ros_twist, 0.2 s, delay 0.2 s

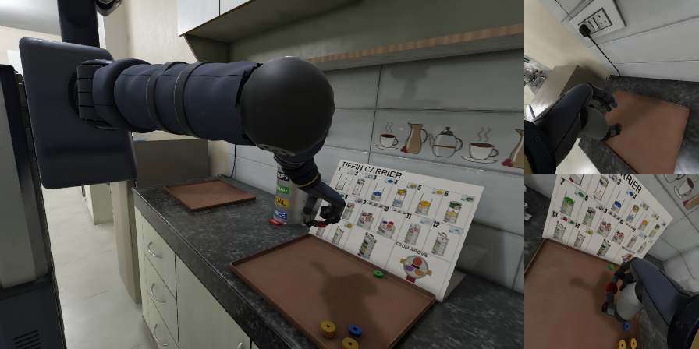R 482 -357 147, 0 0 -100, 95 -33 0, 9, tips 18 30 106, 18 64 108, 6 44 65, -10 42 57, -22 41 52. L 591 355 318, 0 0 -100, -65 -76 0, 31, tips 14 -23 124, 24 -70 125, 6 -70 125, -10 -40 66, -22 -39 60. Base. Camera -26 -742 426, 61 76 -23, 78 -62 4

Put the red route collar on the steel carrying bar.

right_twist: {linear: {x: 0.104, y: 0.187, z: 0.111}, angular: {x: -0.01, y: 0.01, z: 0.33}}
right_gripper: {position: 0.005}
right_thumb: {thumb_x: 0.000, thumb_y: 0.000, thumb_z: 0.000}
right_index: {index_x: 0.000, index_y: 0.000, index_z: 0.000}
right_middle: {middle_x: 0.000, middle_y: 0.000, middle_z: 0.000}
right_ring: {ring_x: 0.000, ring_y: 0.000, ring_z: 0.000}
right_little: {little_x: 0.000, little_y: 0.000, little_z: 0.000}
left_twist: {linear: {x: 0.000, y: 0.000, z: 0.000}, angular: {x: 0.00, y: 0.00, z: 0.00}}
left_gripper: {position: 0.031}
left_thumb: {thumb_x: 0.000, thumb_y: 0.000, thumb_z: 0.000}
left_index: {index_x: 0.000, index_y: 0.000, index_z: 0.000}
left_middle: {middle_x: 0.000, middle_y: 0.000, middle_z: 0.000}
left_ring: {ring_x: 0.000, ring_y: 0.000, ring_z: 0.000}
left_little: {little_x: 0.000, little_y: 0.000, little_z: 0.000}
cmd_vel: {linear: {x: 0.000, y: 0.000}, angular: {z: 0.00}}
